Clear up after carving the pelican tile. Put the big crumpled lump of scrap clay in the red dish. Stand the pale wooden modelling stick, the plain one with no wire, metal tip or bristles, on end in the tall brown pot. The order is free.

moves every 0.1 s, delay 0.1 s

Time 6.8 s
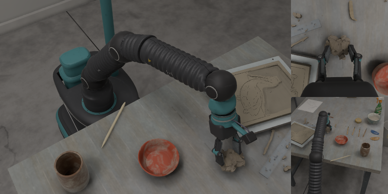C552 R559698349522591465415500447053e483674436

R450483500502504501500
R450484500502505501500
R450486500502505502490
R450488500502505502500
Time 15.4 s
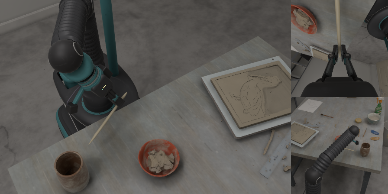C552 R481677381548587512434527570008e444656466

R499473482507512486500
R498472481507512486500
R497471481507512485500
R494471481507511485500
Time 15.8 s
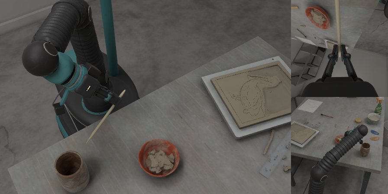C552 R480665373566574510453531583008e443658458

R493472480508511485500
R491473478509511485500
R489474477509511485500
R485476476509511485500
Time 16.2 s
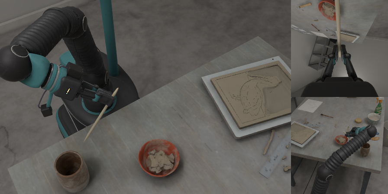C552 R476652364582558506474528592008e440660449

R483478474509510485500
R480481471509510485500
R478484469510509485500
R475487468510509484500
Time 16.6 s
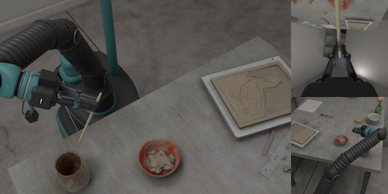C552 R468643353592539499493518598008e434664438

R473491466510509485500
R473495467509508486500
R476500470508506488500
R484504480506504491500
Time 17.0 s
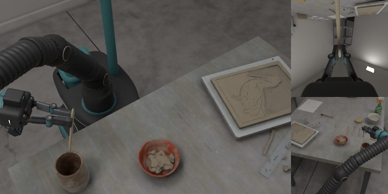C552 R457640339598520492507505600008e427671427

R493506490503503495500
R499503497
R499501499
hold
